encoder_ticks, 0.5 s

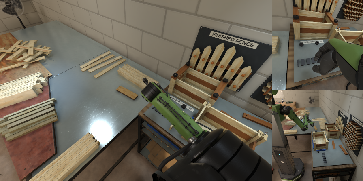R joints 3 34 114 -114 116, 418 -414 1034, 31 0 -95, -35 -93 -11, 14, tips 15 32 124, 24 61 125, 6 62 125, -10 40 66. Torso joints 876. Base. Head -35 47. Camera 115 -46 1632, 56 -39 -73, -58 -82 0
2081,2437,3344,748,3372,14,15,32,124,24,61,125,6,62,125,-10,40,66,876,0,0,2048,1648,2582

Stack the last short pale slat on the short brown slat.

2062,2458,3241,746,3592,15,15,31,124,24,61,125,6,62,125,-10,40,67,876,0,0,2048,1649,2582
